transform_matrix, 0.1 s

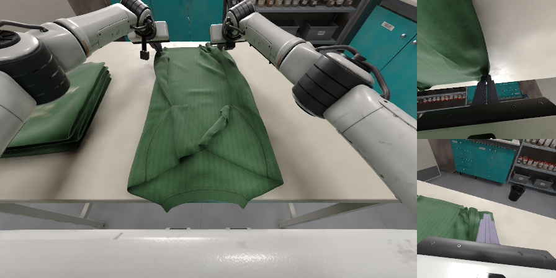R 839 -50 828, 79 14 -59, 18 -98 0, 0. L 837 214 819, 75 9 -66, -12 99 0, 4. Base. Head 0 55. Camera 142 0 1125, 58 0 -82, 0 -100 0
right matrix: 0.583 0.183 0.791 0.839 0.113 -0.983 0.144 -0.050 0.804 0.005 -0.594 0.828; gripper: 0.000
left matrix: -0.656 -0.119 0.745 0.837 -0.080 0.993 0.088 0.214 -0.750 -0.001 -0.661 0.819; gripper: 0.004
base: 0.000 0.000 0.000
head: -0.001 0.958

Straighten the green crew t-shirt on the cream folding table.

right matrix: 0.584 0.183 0.791 0.839 0.113 -0.983 0.144 -0.050 0.804 0.005 -0.595 0.825
left matrix: -0.663 -0.116 0.740 0.837 -0.078 0.993 0.086 0.214 -0.745 0.000 -0.667 0.815; gripper: 0.000
